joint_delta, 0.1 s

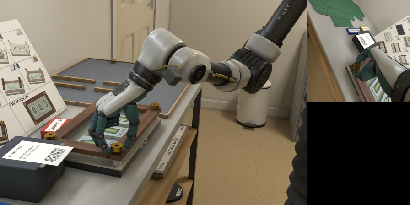R joints 20 19 89 -1 -78 33, 529 -410 70, -1 0 -100, 82 -57 -1, 32, tips 15 23 124, 24 70 126, 7 70 125, -10 41 63, -22 40 56. Torso joints 389. Base. Camera 1056 69 434, -76 -55 -35, -60 80 3

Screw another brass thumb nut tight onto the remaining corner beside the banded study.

R478594522766561230500t500500500i500500500m500500500r500500501l501500501 B500500500
